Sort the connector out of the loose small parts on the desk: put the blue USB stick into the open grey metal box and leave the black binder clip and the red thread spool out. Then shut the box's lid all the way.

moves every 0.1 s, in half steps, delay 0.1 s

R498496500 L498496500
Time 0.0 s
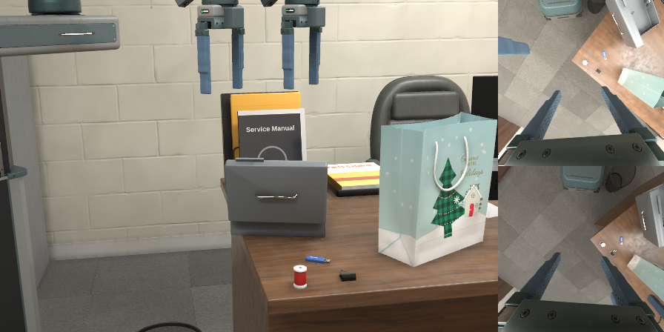C515 R485531510500600500558500581080e460468518 L521531524500600500559500581080e500468538

L494496508
L489496523500498500500
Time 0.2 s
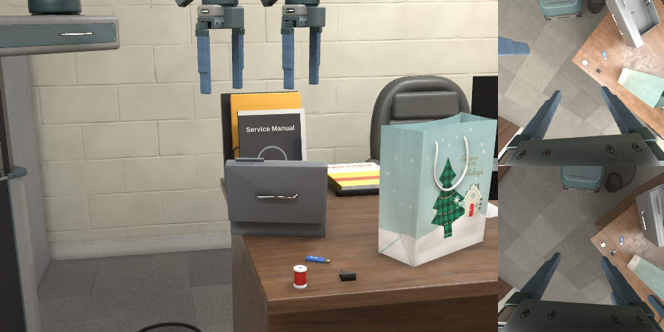C515 R485531510500600500558500581080e460468518 L521531525500600500559500581080e500468538

L480496545500496500500
L470496568500494502500
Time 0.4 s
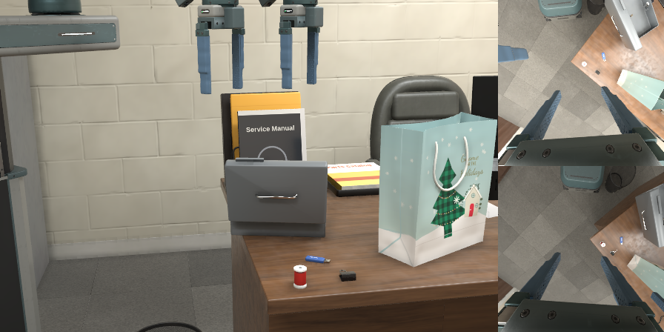C515 R485531510500600500558500581080e460468518 L519531529500600500558500582080e498468543

L463496588500490502500
L457496604498488502500
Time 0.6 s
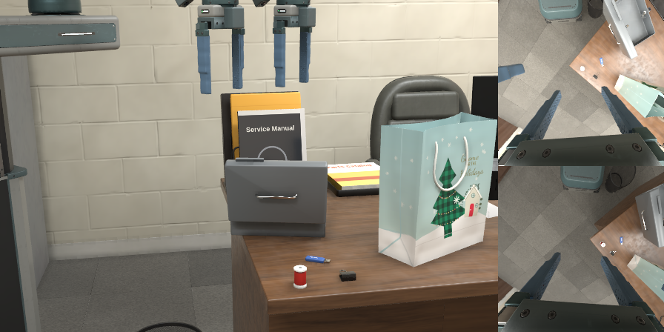C515 R485531510500600500558500581080e460468518 L516531539499600500555500584080e495468551

R502496506 L452496615498486502500
R507496514500498500500 L450496617500486502500
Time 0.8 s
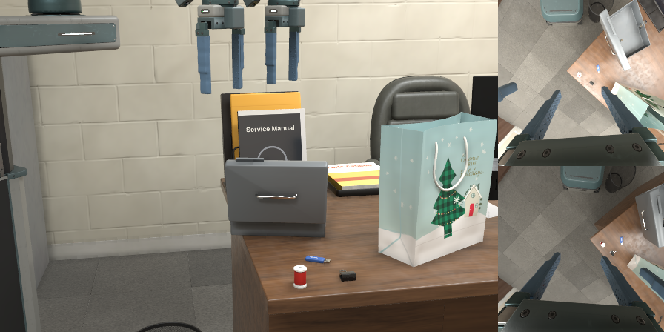C515 R485531511500600500558500581080e460468518 L511531551498600499550502586080e489468563

R517496525500496500500 L452496617502484502500
R530496534500494500500 L454496615500484502500
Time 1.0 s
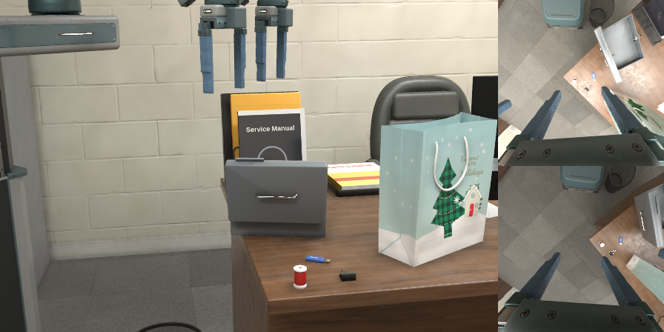C515 R486531512500600500558500582080e461468519 L507531560498600499547502588080e487468569

R540496546500492500500 L452496617500484502500
R549496558500492500500 L450496619500482504500
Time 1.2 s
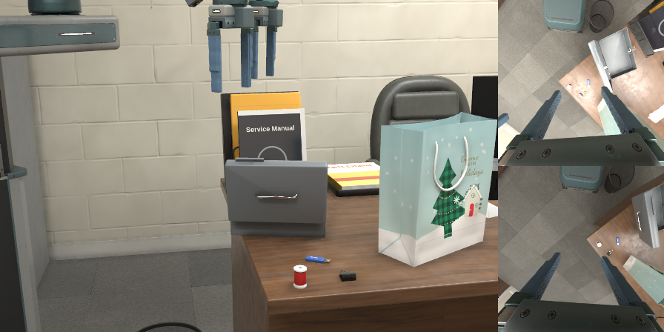C515 R492531518500600500555500584080e467468524 L500531576497600499539502592080e479468586

R551496561500492500500 L452496617500480504500
R553496563500492498494 L452496615502478502500
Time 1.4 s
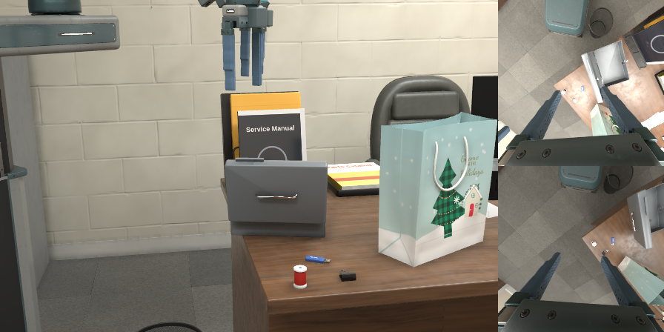C515 R498531525500600500552500585080e473468530 L495531589495600498532503595080e474468598

R553496563500492498500 L452496613502478502500
R551496561500492500490 L452496615502476504500
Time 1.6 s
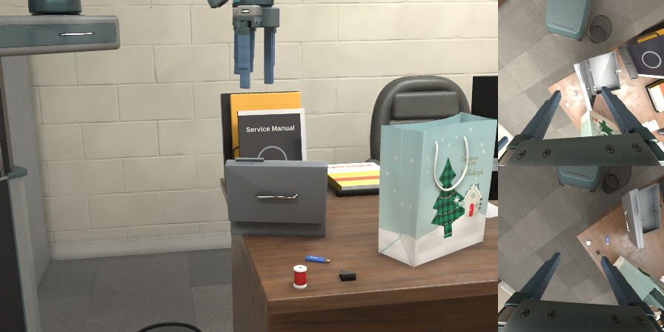C515 R502531530500600500550500586080e475468533 L491531599495600498526503597080e471468603

R553496561500492500500 L450496615502474504500
R553496563502492500494 L450496615500474502500
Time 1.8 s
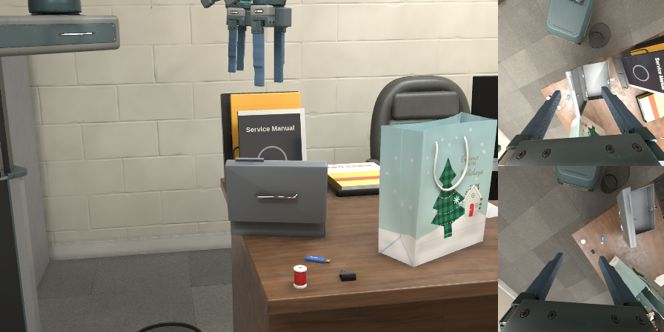C515 R508531537500600499548501588070e481468539 L486531611494600498517503599080e466468614

R553496563502492500500 L452496615500472502500
R553496563500492500496 L452496615502470502500
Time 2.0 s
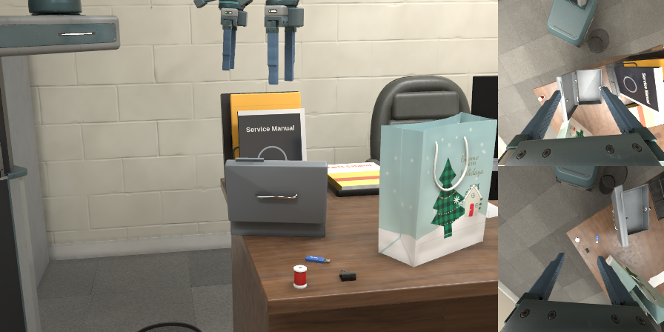C515 R516531546500600500544500590065e491468547 L479531627493600496504504600080e459468630

R553496561500494500500 L452496615504470502500
R551496561500494498496 L450496615504470502500
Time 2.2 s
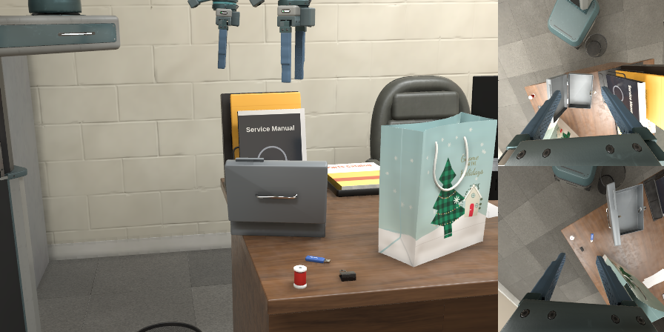C515 R523531553499600500542501591061e497468553 L474531640493600496492503600080e454468639

R547496558500494498500 L450496613504468502500
R541496548500494500500 L450496615504466502500
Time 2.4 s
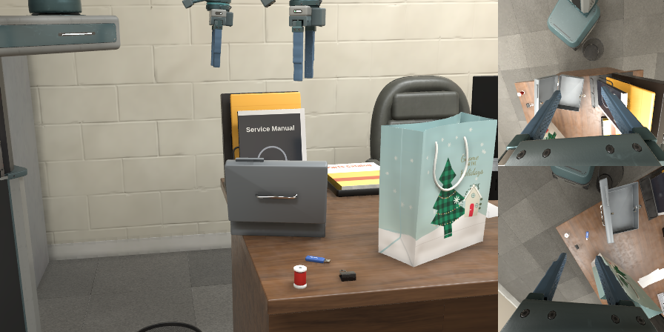C515 R528531560500600499540501592057e502468559 L469531652492600496480502598080e449468649

R530496536 L450496615504466500500
R517496523 L450498613504466500500
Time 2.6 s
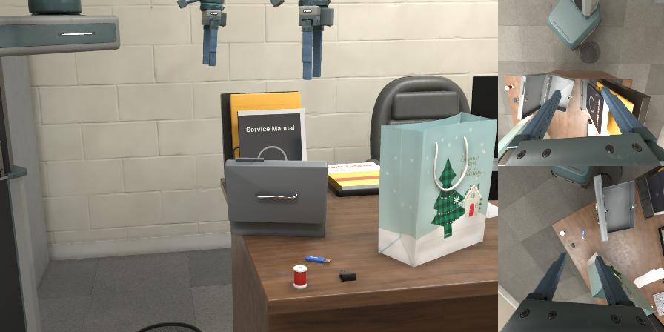C515 R531531563499600499538501592057e505468561 L465531662493600496470502595080e447468654

R507496512502498498500 L448498615504466498500
R500496504 L450498615506466496500
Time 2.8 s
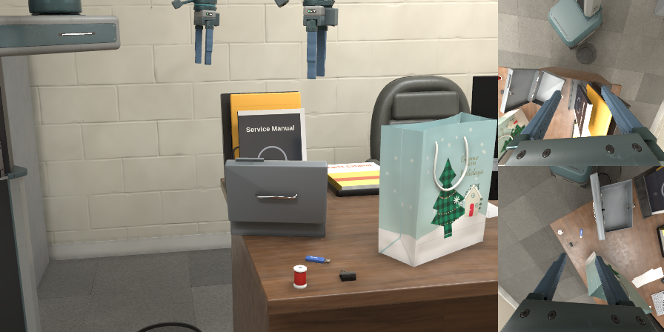C515 R533531566500600500538500593057e508468564 L458531677494600496455501589080e440468668

R498496500500500500500 L453498605508468496500
L459498590508472494500
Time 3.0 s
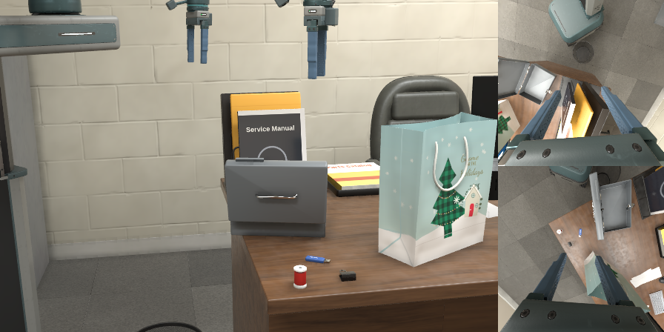C515 R533531566500600500538500593057e508468564 L453531689496600497444501583080e435468676

L468498568506480496500
R496496498 L478496545504486498500
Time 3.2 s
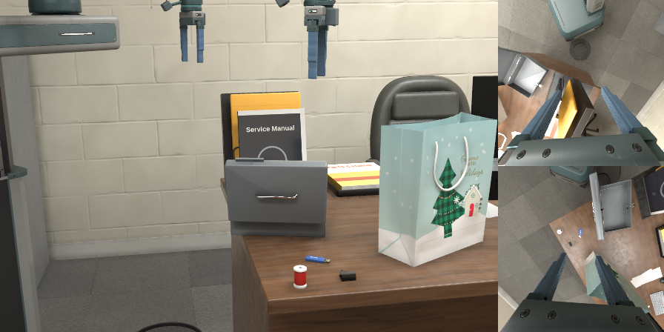C515 R534531566500600500538500593057e508468564 L450531697499600498438500578080e431468681

L487496525504492498500
L495496510
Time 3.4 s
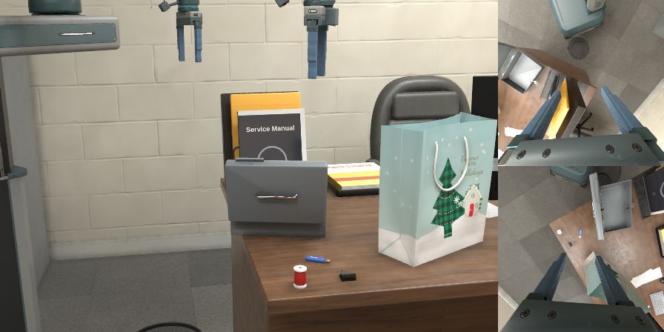C515 R533531566500600500538500593057e508468564 L448531700500600499435500576080e430468683

hold
hold
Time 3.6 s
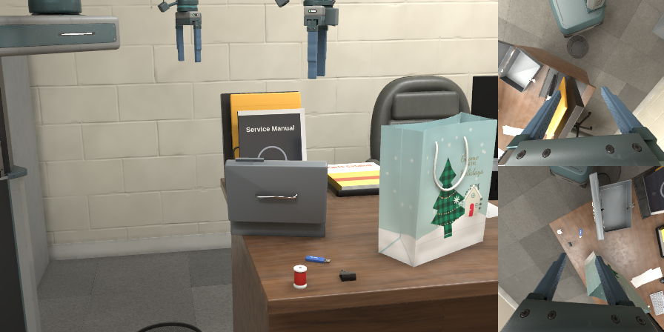C515 R533531566500600500538500593057e508468564 L448531700500600500435500576080e430468683

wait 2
L496498498
R496500500 L496500498
R496506498e500510500 L496506498e500510500
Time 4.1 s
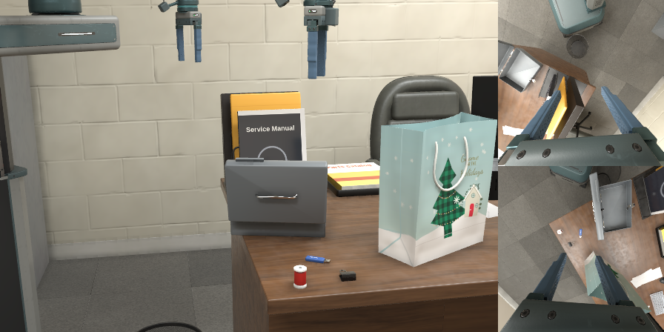C515 R533531566500600500538500593057e508468564 L448531700500600500435500576080e430468683

R498514498e500518500 L498514500e500518502
R498522498e500524500 L498522500e502524502
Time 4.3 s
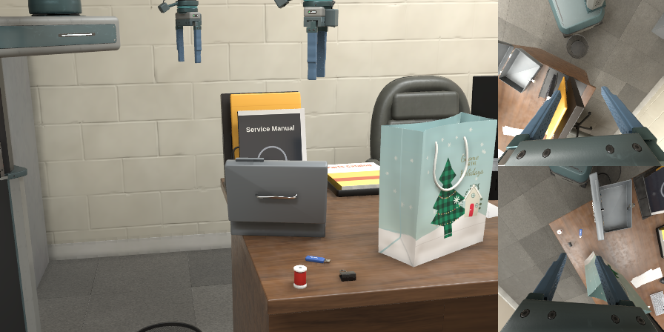C515 R533532566500600500538500593057e508470564 L448532700500600500435500576080e430470683

R498528500e500530500 L498528500e500530502
R498532500e500536500 L498532498e500536500
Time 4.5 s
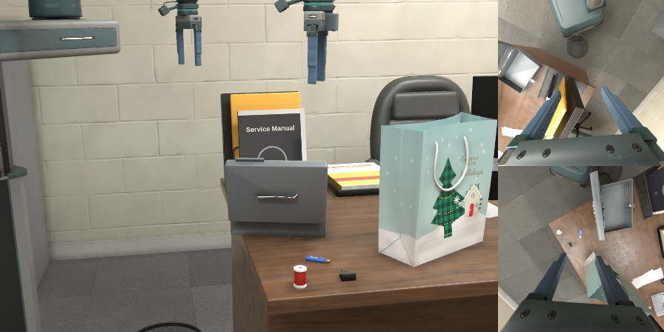C515 R533535566500600500538500593057e508473564 L448535700500600500435500576080e430473683

R498538500e500538500 L496538498e500538500
R496544500e498544500 L496546498e500544500
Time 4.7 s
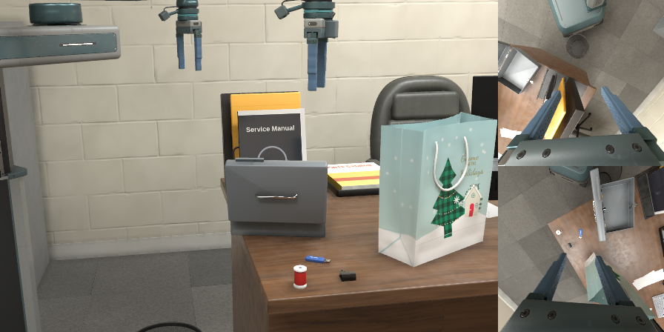C515 R534538566500600500538500593057e508475564 L448538700500600500435500576080e430475683

R496550500e498544500 L498550500e500544502
R498554498e500544500 L498554500e502544502
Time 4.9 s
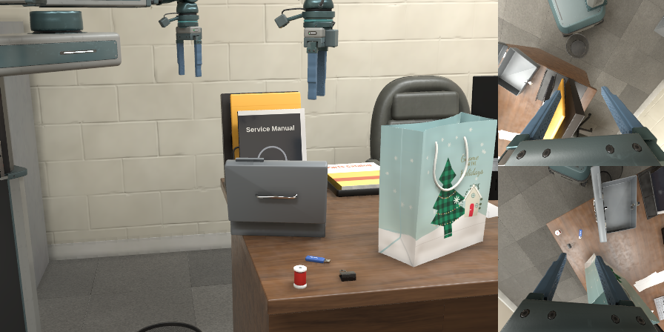C515 R533544566500600500538500593057e508483564 L448544700500600500435500576080e430483683

R498552498e500542500 L498554500e500542502
R498554498e500544500 L496554498e500544500
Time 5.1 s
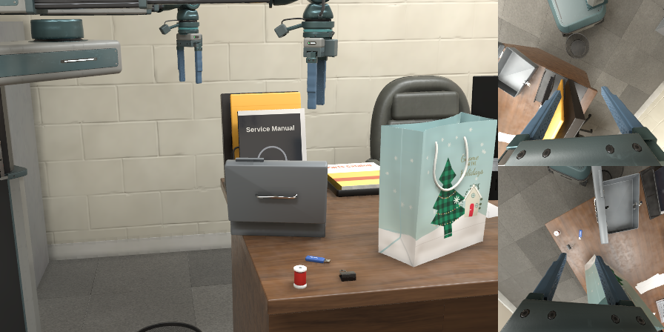C515 R534549566500600500538500593057e508488564 L448549700500600500435500576080e430488683

R496552500e500542500 L496552498e500542500
R496554500e500544500 L498554500e500544502
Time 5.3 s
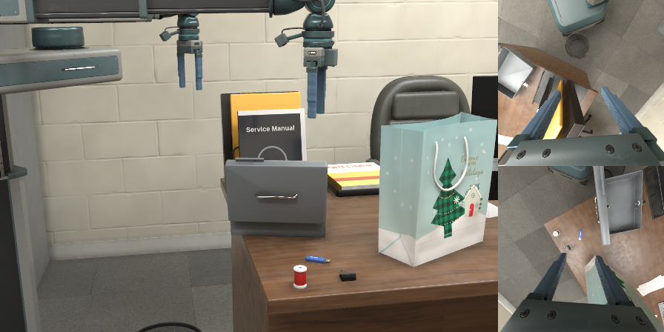C515 R534554566500600500538500593057e508493564 L448554700500600500435500576080e430493683

R498552500e500542500 L498552500e502542502
R498552500e500542500 L498552500e500542500
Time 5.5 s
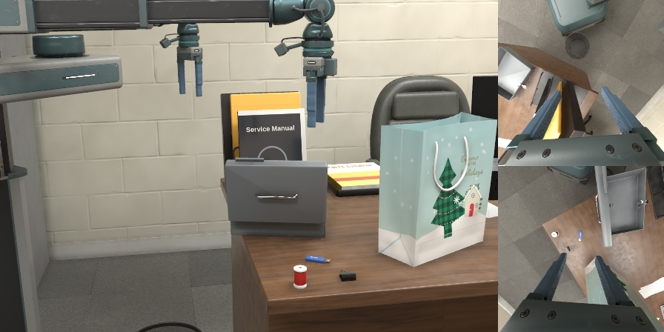C515 R533559566500600500538500593057e508498564 L448559700500600500435500576080e430498683

R498552498e500544500 L498552498e500544500
R498552498e500542500 L498552498e500542500
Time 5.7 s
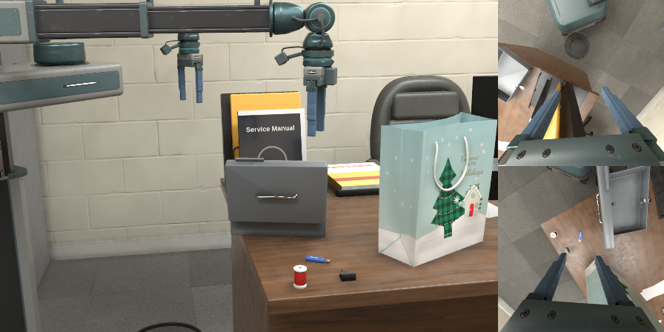C515 R533563566500600500538500593057e508500564 L448563700500600500435500576080e430500683

R498554498e500544500 L496554500e500544500
R496554500e498544500 L496554500e500544502
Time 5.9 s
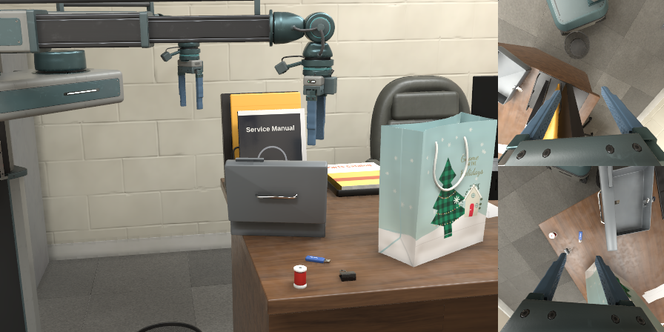C515 R534569566500600500538500593057e508508564 L448569700500600500435500576080e430508683

R496554500e498544500 L498554500e500544500
R498554500e500542500 L498554498e500542500
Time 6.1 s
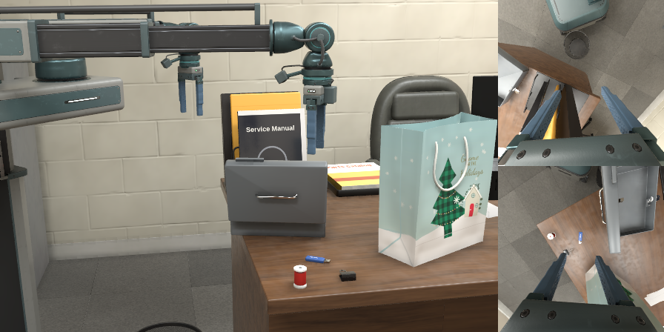C515 R533573566500600500538500593057e508510564 L448573700500600500435500576080e430510683

R498552500e500544500 L498552498e500544500
R498552500e500544500 L498552500e500544500
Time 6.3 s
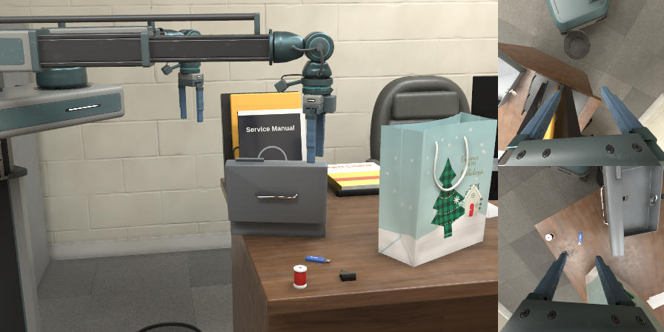C515 R533579566500600500538500593057e508518564 L448579700500600500435500576080e430518683

R498554498e500544500 L498554500e500544502
R498554498e500544500 L498554500e500544500
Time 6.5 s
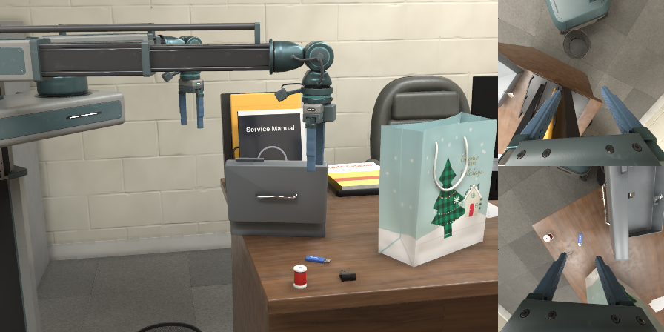C515 R533583566500600500538500593057e508520564 L448583700500600500435500576080e430520683

R498554498e500544500 L498554498e500544500
R498554500e500542500 L498554498e500542500
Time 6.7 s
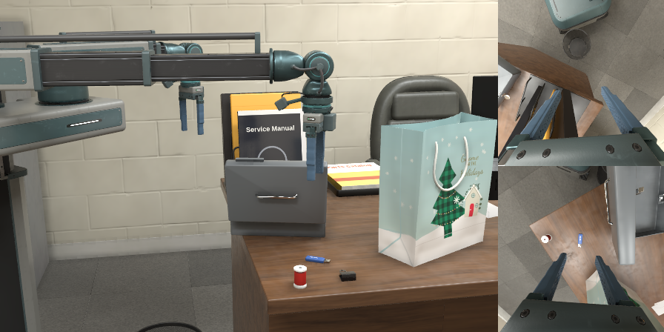C515 R533589566500600500538500593057e508528564 L448589700500600500435500576080e430528683

R496552500e498544500 L496554500e500544500
R496552500e498544500 L496552500e500544502
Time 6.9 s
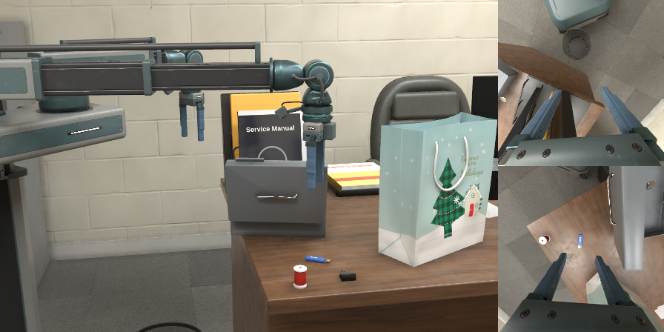C515 R533593566500600500538500593057e508530564 L448593700500600500435500576080e430530683

R498554500e500544500 L498554500e500544500
R498552500e500544500 L498552498e500544500
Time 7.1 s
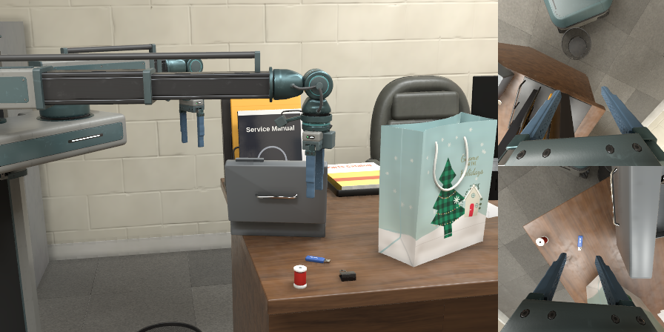C515 R533599566500600500538500593057e508538564 L448599700500600500435500576080e430538683

R498552500e500542500 L498552498e500542500
R498552498e500544500 L498554500e500544500
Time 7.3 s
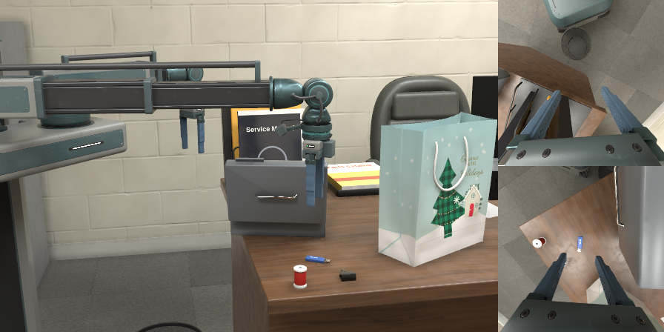C515 R533604566500600500538500593057e508543564 L448604700500600500435500576080e430543683

R498554498e500544500 L498554500e500544502
R498554500e500544500 L498554500e500544502
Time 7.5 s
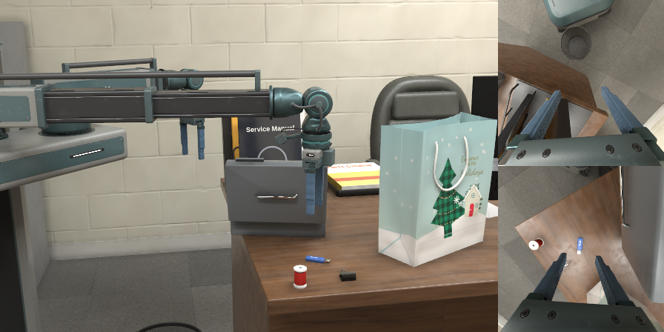C515 R533609566500600500538500593057e508548564 L448609700500600500435500576080e430548683

R498552500e500544500 L498552500e500544500
R498552500e500544500 L498552500e500544500
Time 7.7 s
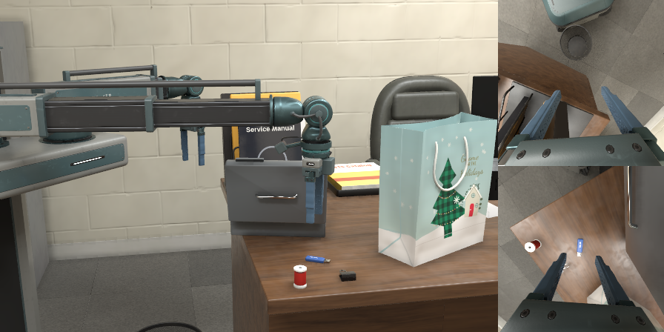C515 R533613566500600500538500593057e508550564 L448613700500600500435500576080e430550683

R498550498e500544500 L498552498e500544500
R498548498e500544500 L498548498e500544500
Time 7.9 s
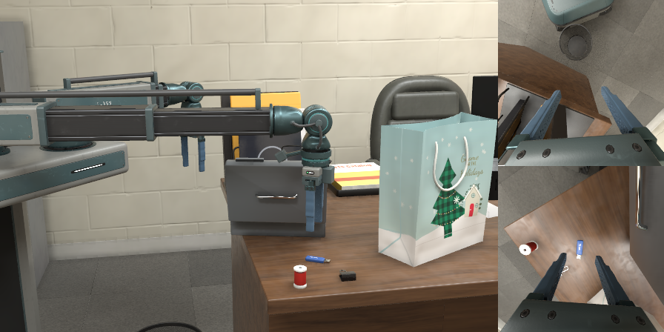C515 R533619566500600500538500593057e508558564 L448619700500600500435500576080e430558683

R498542500e500544500 L498542500e500544500
R498532500e500536500 L498532500e500536502
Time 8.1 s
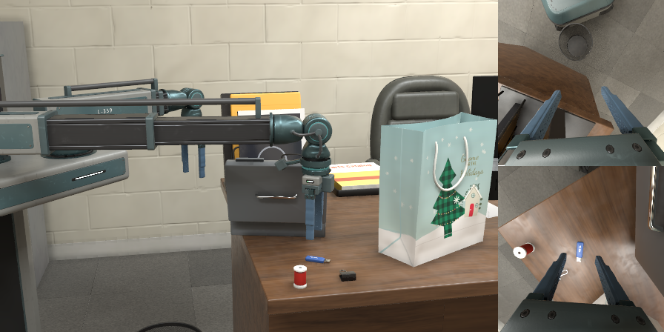C515 R533624565500600500538500593057e508563564 L448624700500600500435500576080e430563683

R498520500e500524500 L498520500e500524500
R498510500e500514500 L498510498e500514500
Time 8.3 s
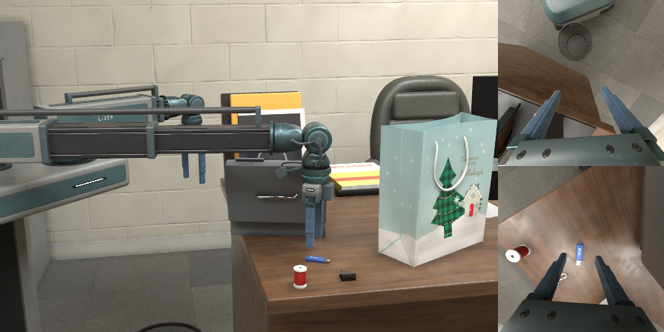C515 R533628566500600500538500593057e508565564 L448628700500600500435500576080e430565683

R498504500e500508500 L498506498e500508500
L498500500
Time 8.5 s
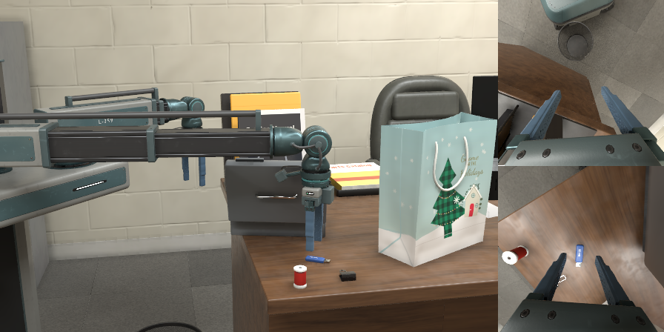C515 R533629566500600500538500593057e508566564 L448629700500600500435500576080e430566683

hold
R498496498
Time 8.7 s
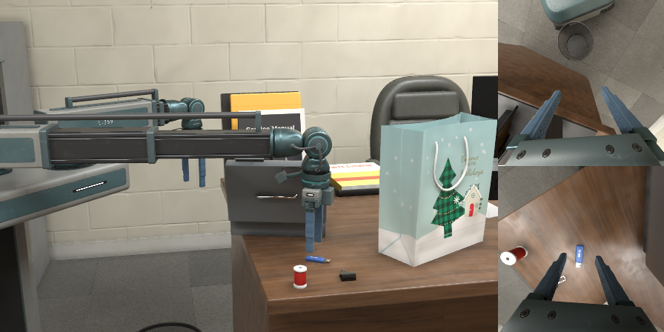C515 R533629566500600500538500593057e508567564 L448629700500600500435500576080e430567683

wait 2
R498500500 L498500498
R498512500e500516500 L498512498e500516500
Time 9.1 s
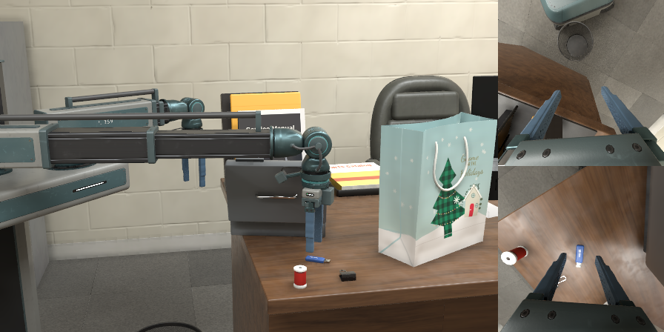C515 R533629565500600500538500593057e508567564 L448629700500600500435500576080e430567683

R498526500e500530500 L498526500e500530500
R498536500e500538500 L498536500e500538502
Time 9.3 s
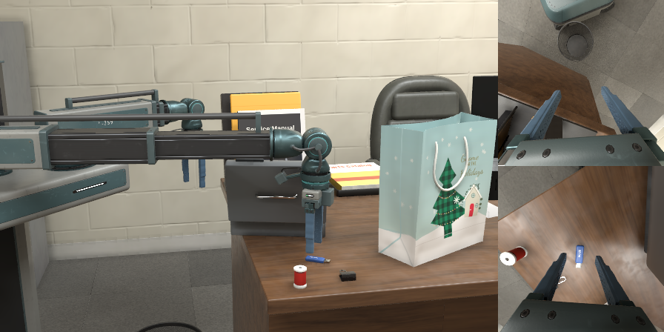C515 R533632566500600500538500593057e508570564 L448632700500600500435500576080e430570683

R498532500e500536500 L498532500e500536500
R498518500e500522500 L498518500e500522500
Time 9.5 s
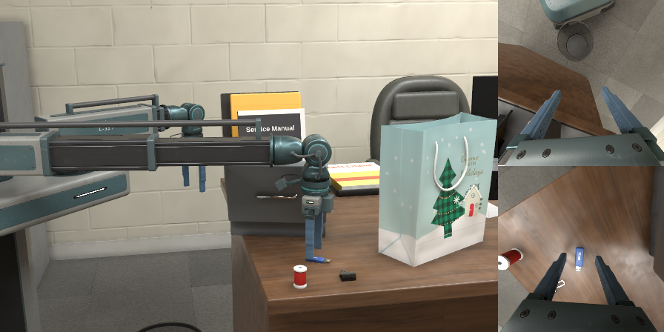C515 R533636566500600500538500593057e508574564 L448636700500600500435500576080e430574683

hold
hold
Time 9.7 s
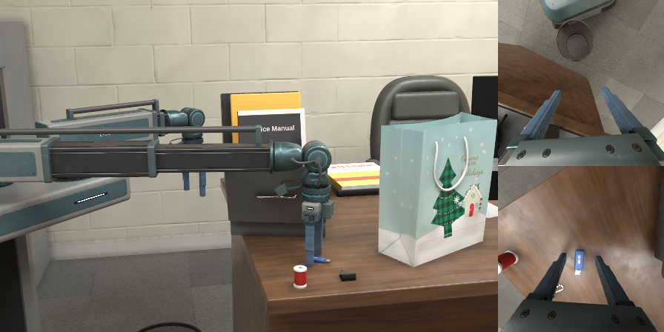C515 R533638566500600500538500593057e508575564 L448638700500600500435500576080e430575683

hold
hold
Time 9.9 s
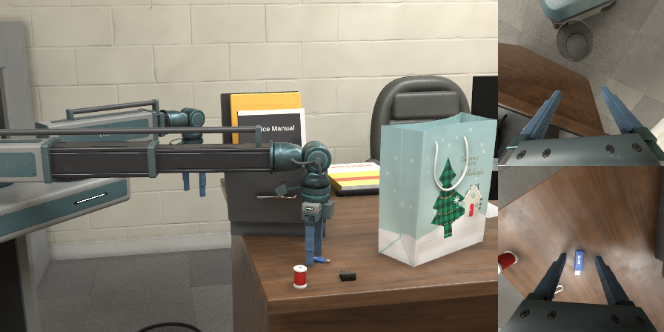C515 R533638566500600500538500593057e508575564 L448638700500600500435500576080e430575683

R502496494500498500500
R503496490500496498460
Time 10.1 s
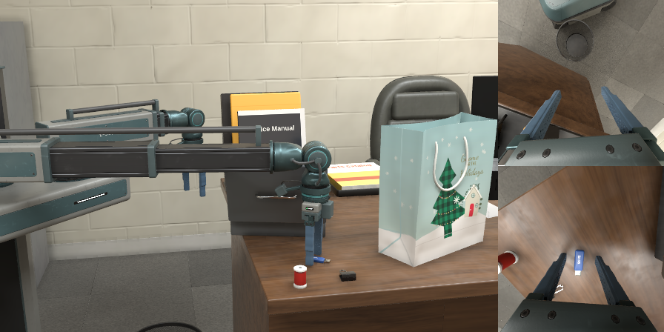C515 R533638566500600500538500593057e508575564 L448638700500600500435500576080e430575683

R502496492500496498460
R498496498500498500460
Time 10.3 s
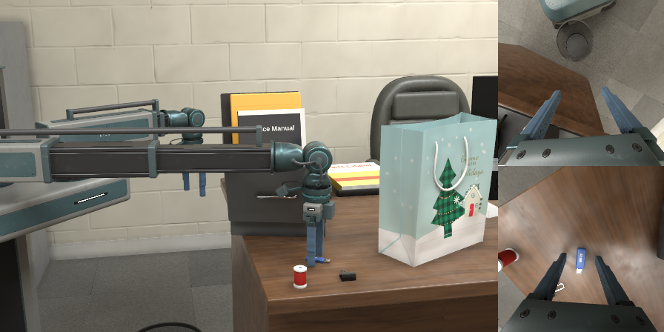C515 R534638564500600500536500593057e508575563 L448638700500600500435500576080e430575683

hold
R498496500500500500460
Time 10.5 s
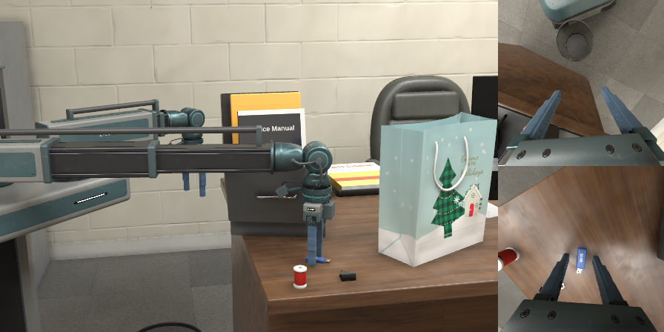C515 R534638564500600500536500593039e508575563 L448638700500600500435500576080e430575683

R498496500500500500469
hold
